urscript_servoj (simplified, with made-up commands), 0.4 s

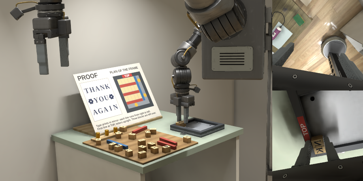R joints 73 75 -123 106 -42 -17 -123, 310 -517 44, 1 0 -100, -85 53 -1, 31. L joints -27 135 24 104 -68 35 131, 461 469 457, 0 0 -100, 0 -100 0, 110. Torso joints 904. Camera -31 1496 621, 26 -94 -21, -97 -26 -4
right: servoj([1.2766, 1.3142, -2.1424, 1.8540, -0.7416, -0.2899, -2.1416])
right: rq_move(184)
left: servoj([-0.4729, 2.3503, 0.4189, 1.8129, -1.1922, 0.6062, 2.2831])
left: rq_move(0)
set_torso([0.904])

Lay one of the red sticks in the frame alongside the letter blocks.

right: servoj([1.3713, 1.3048, -2.0842, 1.9032, -0.8993, -0.2689, -2.0838])
right: rq_move(200)
left: servoj([-0.4775, 2.3528, 0.4192, 1.8075, -1.1906, 0.6076, 2.2812])
